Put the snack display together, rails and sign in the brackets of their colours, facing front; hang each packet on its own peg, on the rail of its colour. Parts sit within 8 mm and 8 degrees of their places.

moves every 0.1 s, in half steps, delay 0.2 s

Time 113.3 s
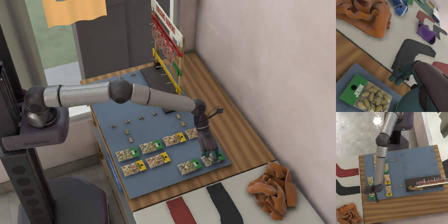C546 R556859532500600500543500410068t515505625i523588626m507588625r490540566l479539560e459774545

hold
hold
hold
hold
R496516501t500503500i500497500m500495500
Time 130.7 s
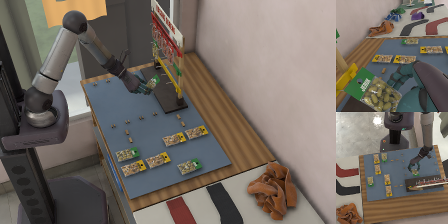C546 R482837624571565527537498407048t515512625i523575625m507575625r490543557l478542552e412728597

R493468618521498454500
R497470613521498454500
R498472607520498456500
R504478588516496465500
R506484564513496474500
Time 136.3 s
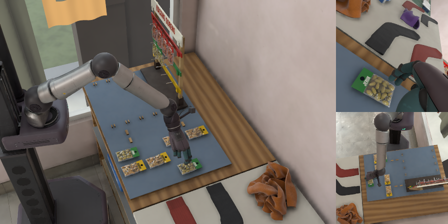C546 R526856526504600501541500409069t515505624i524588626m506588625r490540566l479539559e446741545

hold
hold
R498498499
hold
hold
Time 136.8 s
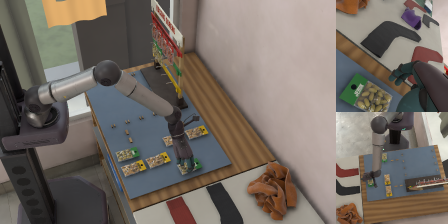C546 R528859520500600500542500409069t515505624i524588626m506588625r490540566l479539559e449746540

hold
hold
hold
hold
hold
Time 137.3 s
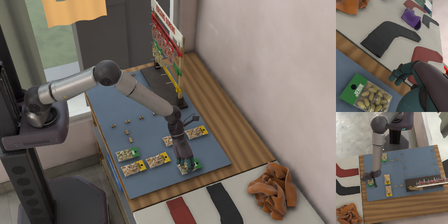C546 R528859520500600500542500409069t515505624i524588626m506588625r490540566l479539559e449746540

hold
hold
hold
hold
hold
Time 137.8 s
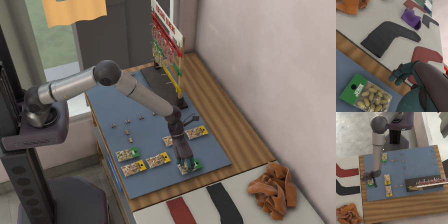C546 R528859520500600500542500409069t515505624i524588626m506588625r490540566l479539559e449746540

hold
hold
hold
hold
hold
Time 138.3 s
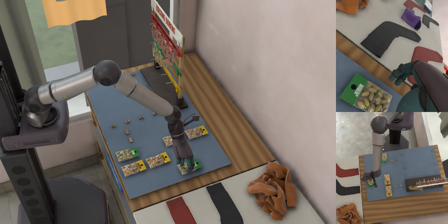C546 R528859520500600500542500409069t515505624i524588626m506588625r490540566l479539559e449746540

hold
hold
hold
hold
hold
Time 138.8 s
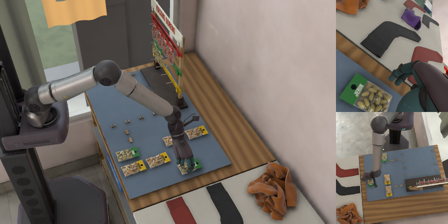C546 R528859520500600500542500409069t515505624i524588626m506588625r490540566l479539559e449746540

R499516502t500504500i500498500m500496500
R499536502t500506500i500496500m500495500
R499550502m500495500e519536515
R498550501t500505500i500496500m500495500e517534513
R498534501t500505500i500496500m500495500
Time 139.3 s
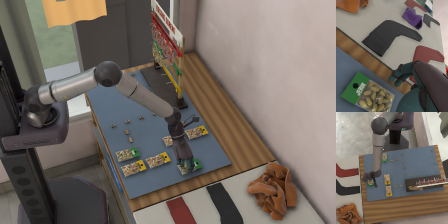C546 R528862520500600500542500409061t515509624i524585626m506584625r490540566l479539559e450748540

Ri500496500m500495500
Rt500504500i500495500m500495500
Rt500499500i500495500m501500500
Ri500495500
Rt500503500i500499500m500497499
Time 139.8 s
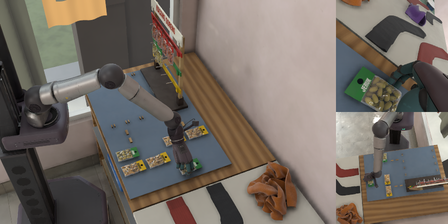C546 R528867520500600500542500409051t515513624i524579626m506579626r490540566l479539559e452752542

Rt501509500i499498500m500495499r500500497l500500498
R498500499
Rt501509499i500497499r500500497l501500497
Ri500496499m500495499r500500497
R498498499t500507499l501501498
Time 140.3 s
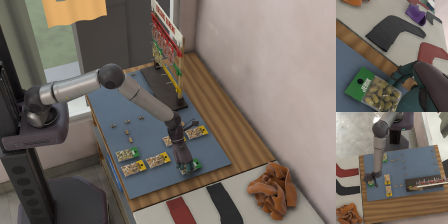C546 R528867521500600500542500409049t515514625i523578626m507578625r490540563l479539557e452752542

R498492499r500500497l500500498
R498480499
R497464505499498498500r500501497l500500498
R485454531500498492500
R473450563502496486500
R460454597504494478500r499501499l500501499
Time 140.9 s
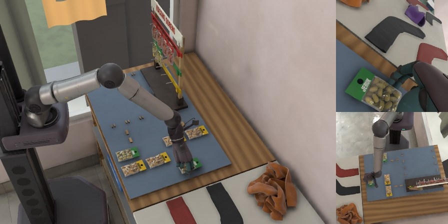C546 R528865521500600500542500409048t515515624i524577625m507577625r491540559l479540554e451751542

R453456616505494474500e457436586
R450460627505494472500e453444597
R449462629505496472500e451452601
R449464629505496472500
R449466629506498470500
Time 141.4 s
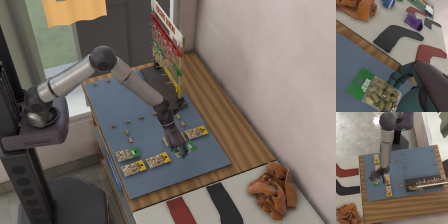C546 R522856539515599502545496411047t515515624i524577625m507577625r490542558l478541552e443738555

R449466629508498469500
R449468629511500468500
R450466627513500466500
R450466627516500465500
R450466627518500463500
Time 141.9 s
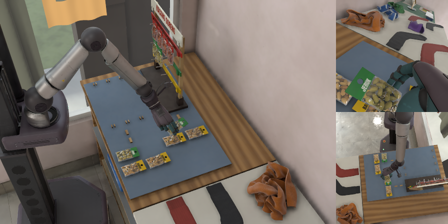C546 R512849566535593507545490411047t515515624i524577625m507577625r490542558l478541552e432731573

R450466627520502462500
R450466625523502461500
R449466621523502459500
R452466618526502457500e456512565
R453466614526500457500e458518565
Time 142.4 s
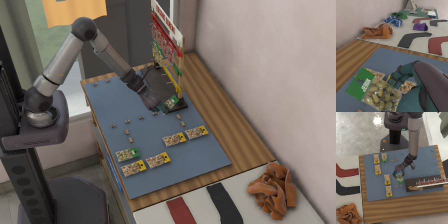C546 R503841593558580518542490410047t515515624i524577625m507577625r490542558l478541552e422728587

R456468610528500458500e460522564
R457470607528500458500
R460472605528500458500
R464472604526498457500
R468472603525498459500
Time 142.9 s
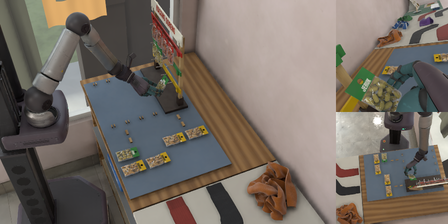C546 R494834618578555530539494408047t515515624i524577625m507577625r490542558l478541552e413732599

R476474597523498461500
R490478578519498468500
R502486556512500476500
R506490531507500487500
hold
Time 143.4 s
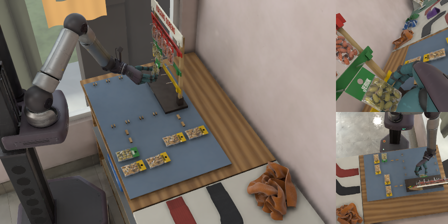C546 R489828639589525537539499408047t515515624i524577625m507577625r490542558l478541552e408741611

hold
hold
hold
R512500503500498500500
R523502508502496499500
R534502513
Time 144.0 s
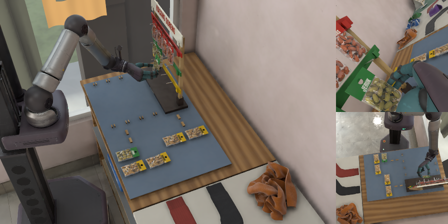C546 R490826643590519538539500408047t515515624i524577625m507577625r490542558l478541552e408743613

R536502514
R538502514
R536504514
R525504509
hold
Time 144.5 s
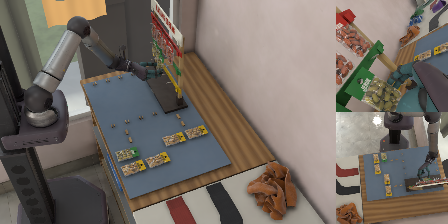C546 R496827646590518540540501408047t515515624i524577625m507577625r490542558l478541552e411746614

R502498499
hold
R499498498
hold
Rt500503500i500499500m500498500
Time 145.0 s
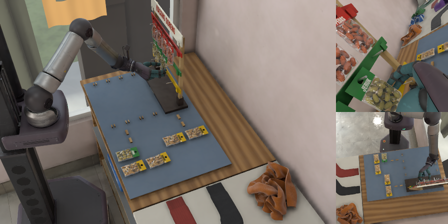C546 R500828647590518540540501408047t515515624i524577625m507577625r490542558l478541552e412748614

Rt499500500i500499500m500499500
R487500494t500498500i500502500m500502500
R471498486t500496500i500505500m500504500
R452500469497502505500t500491500i500511500m500511500r500500502l500500502
R438500444492504514500t500492500i500509500r500498503l500500503e476456483
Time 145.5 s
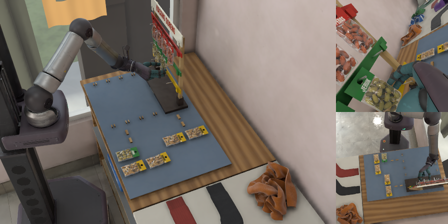C546 R499828647590518540540501409050t515513624i524578625m507579625r490542558l478541552e412748614

R438504423487506526500t500495500m500506500r500497504l500499503
R442510406484506535500r500498503l500500503
R452514398482508543500l500500502
R460516392481508547500r500500502l500500502
R462518393481508549500
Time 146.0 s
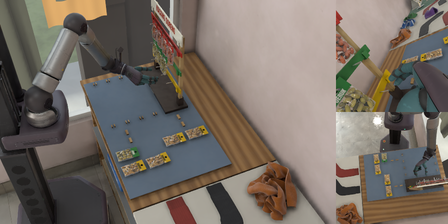C546 R487830634587534536538500407069t515505624i524588625m507588625r490539562l478541556e408739609

R465520391481508549500r500500502
R465522391481508547500l501500501
R466524387483506547500r500501501
R464526385483506547500r500501501l500499501
R463526383485506550500r500501501l500499501
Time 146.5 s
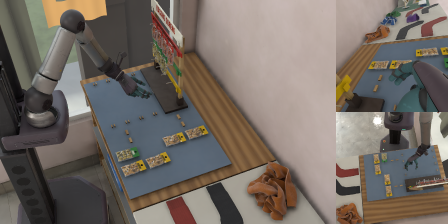C546 R480835612572565524533499406069t515505624i524588625m507588625r490539565l478540558e410726595

R463528381485506550500
R462530378487504550500
R461532376487502550500
R459532373487502550500
R460532371485500550500
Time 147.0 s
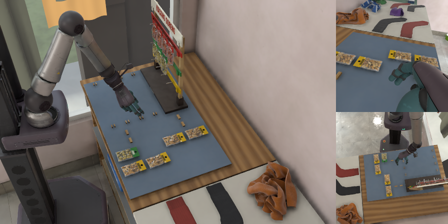C546 R471842587545588514530500405069t515505624i524588625m507588625r490540566l478539559e412719581

R462532372485500550500
R462532372485498550500e529502452
R464532372485496550500
R465534375485494548500
R470536380484494545500
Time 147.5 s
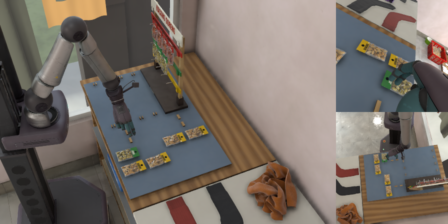C546 R463850561512599504530500405069t515505624i524588625m507588625r490540566l478539559e417717568

R475536398487494540500
R481534425490496530500
R488526453493496519500
R492516477496498509500
R496506491
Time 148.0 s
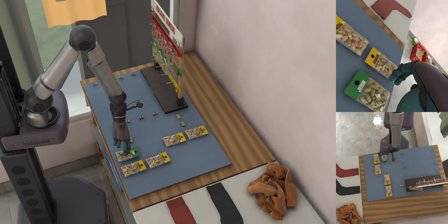C546 R456857540483598495533501406069t515505624i524588625m507588625r490540566l478539559e426721560

hold
hold
hold
hold
hold
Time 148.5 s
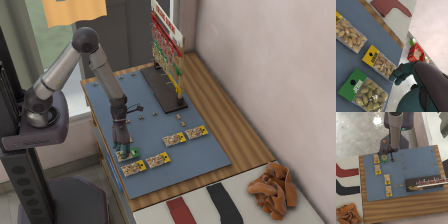C546 R456859538481598493534500406069t515505624i524588625m507588625r490540566l478539559e429723560

hold
hold
hold
hold
hold
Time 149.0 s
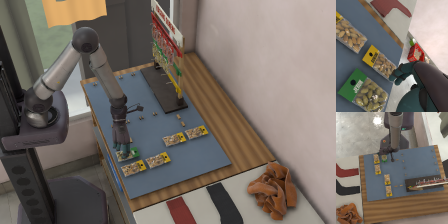C546 R456859538481598493534500406069t515505624i524588625m507588625r490540566l478539559e429723560

hold
hold
hold
R498518499t500504500i500496500m499496500
R500536500t500505500i500494500m499495500
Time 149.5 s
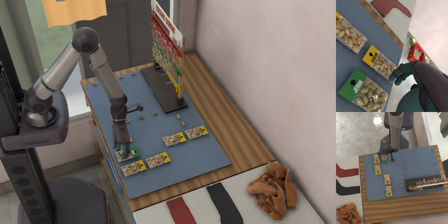C546 R456859538481598493534500406069t515505624i524588625m507588625r490540566l478539559e429723560

R500552500t500505500m500495500
R501550498t500505500i500495500m500495500
R499536498t500505500i500495500m500495500
Rt500504500i500495500m500495500
Rt500504500i500495500m500495500
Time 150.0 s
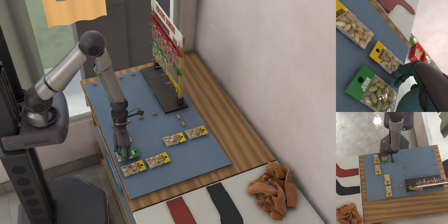C546 R456866538481598493534500406055t515511624i524581625m506582625r490540566l478539559e434728562

Rt500499500i500501500m500495500
Rt501503500i500499500m500499499
Rt501508500i500497500m500498499r500501498l501500498
Rr500500497
R498500499i499496499m500496499r500500497l501500497
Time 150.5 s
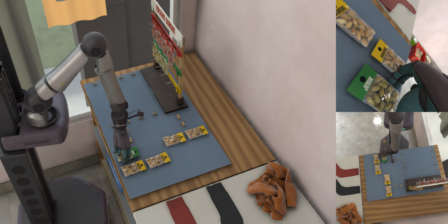C546 R456868538481598493534500406051t515512624i524579625m506578625r490540566l478539559e436730563

Rt500507499r500500497
Rr500500497l500500498
R498498499i500496500r500500497l500500498
R498492499
R498480499r500501498l500501498
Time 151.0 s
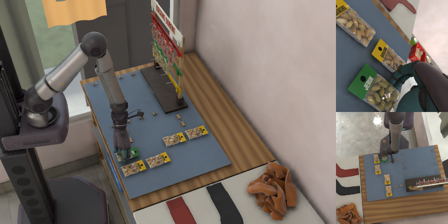C546 R456868538481598493534500406048t515514624i523578625m506577625r490540561l479540555e436730563

R501468504501500498500
R510456525506498487500
R519450553511496476500m500497500r500501499l500501499
R529450578514494464500
R533450594517492459500
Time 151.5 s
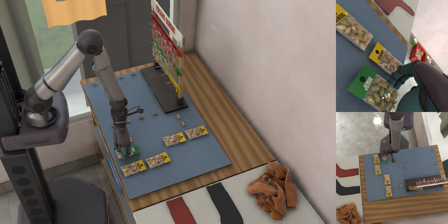C546 R457863540484599494534500406048t515515624i524578625m506577625r490541559l478541553e432727562

R539452603518492457500
R540452606520494458500e447474542
R543452611520494456500e453482543
R545452611520496456500
R544452613518496455500
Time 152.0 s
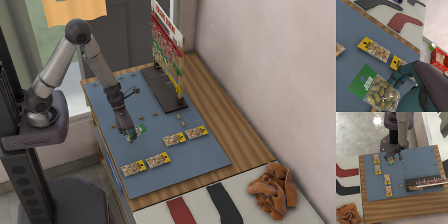C546 R465853560512599506539500408048t515515624i524578625m506577625r490542558l478541552e421719568

R544452613518498455500
R543454611518500455500
R544454609521500454500
R542456606520502456500
R541458604521502454500
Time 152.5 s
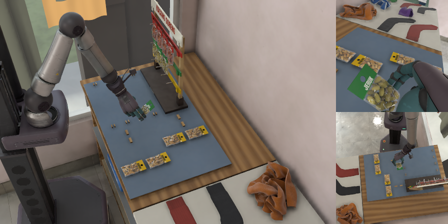C546 R476843584542589518541499409048t515515624i524577625m506577625r490542558l478541552e414718576

R539460601520502456500
R538462599520500456500
R538462597520500456500
R539464595520500456500
R540468591520502456500
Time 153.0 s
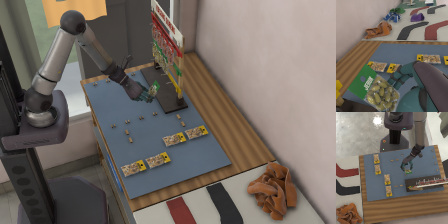C546 R486834607567568529540500408048t515515624i524577625m506577625r490542558l478541552e412722586

R541470586517502459500
R538478568515500469500
R531484546510500478500
R521490524
hold
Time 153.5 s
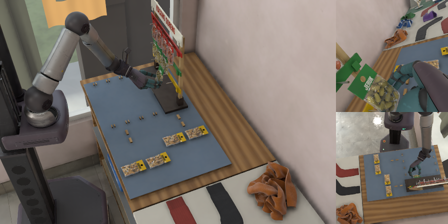C546 R495827625583543535539500408048t515515624i524577625m506577625r490542558l478541552e413730598

hold
R499500498501498498500
hold
hold
R497498497500500500500
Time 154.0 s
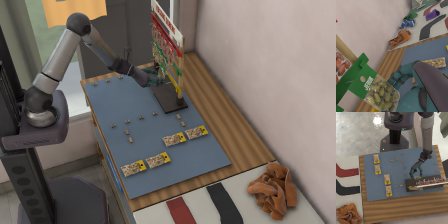C546 R497826627585539536539500408048t515515624i524577625m506577625r490542558l478541552e414733600

hold
R501498498
R512498503
R523500508502502501500
R532500513
R536502514
R538504514500500500500
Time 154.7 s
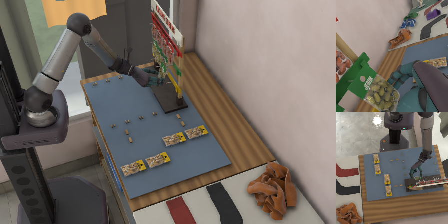C546 R498826628585539536539500408048t515515624i524577625m506577625r490542558l478541552e415733600

R536504514
R525502509
hold
hold
hold
